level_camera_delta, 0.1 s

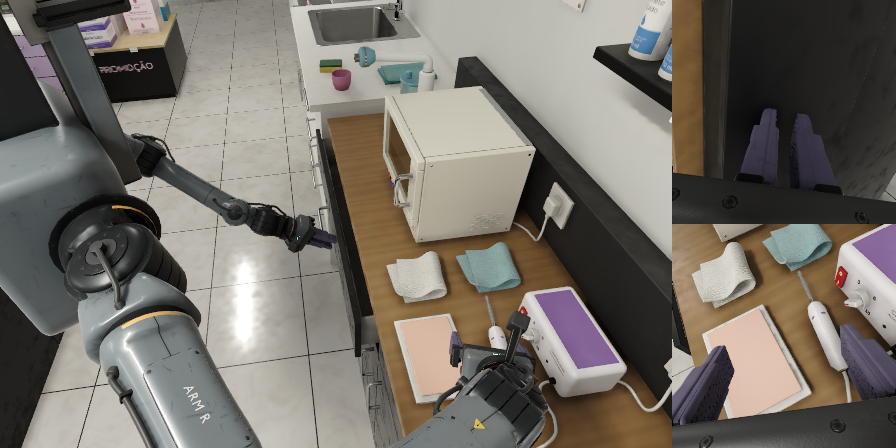R 235 682 409, 17 62 77, 98 0 -21, 94. L -53 915 906, 84 53 12, -53 85 -7, 16. Base. Camera 1700, -3 68 73, 100 4 0

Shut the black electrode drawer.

R500500500500500500500 L531500505500499499500 B500500500
